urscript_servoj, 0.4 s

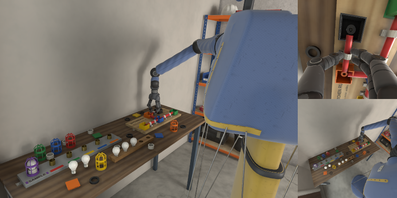R joints 82 77 -116 92 -57 -1 -54, 559 -713 51, -3 3 -100, -93 38 4, 21, tips 0 -23 176, 15 18 177, -15 24 179. Torso joints 911. Base. Camera 239 964 744, 21 -92 -32, -97 -23 5
servoj([1.4246, 1.3523, -2.0317, 1.5998, -0.9884, -0.0212, -0.9439])
rq_move(219)
set_thumb([0.000, -0.023, 0.176])
set_index([0.015, 0.018, 0.177])
set_middle([-0.015, 0.024, 0.179])
set_torso([0.911])
set_base([0.000, 0.000, 0.0000])

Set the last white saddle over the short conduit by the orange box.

servoj([1.4362, 1.3633, -2.0214, 1.6130, -1.0111, -0.0225, -0.9347])
rq_move(198)
set_thumb([0.000, -0.029, 0.176])
set_index([0.015, 0.028, 0.178])
set_middle([-0.015, 0.027, 0.178])
set_base([0.000, 0.000, -0.0005])
